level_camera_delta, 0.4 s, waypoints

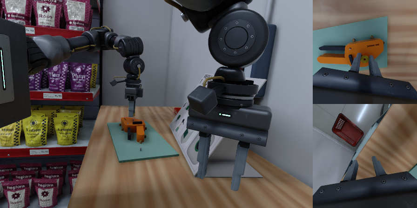R 113 165 273, 0 100 0, -86 0 50, 42. L -96 206 799, 0 100 0, 5 0 100, 23. Base. Camera 281, 1 19 98, 100 -7 0

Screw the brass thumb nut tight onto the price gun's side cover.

R500500500 L508505503500455500496
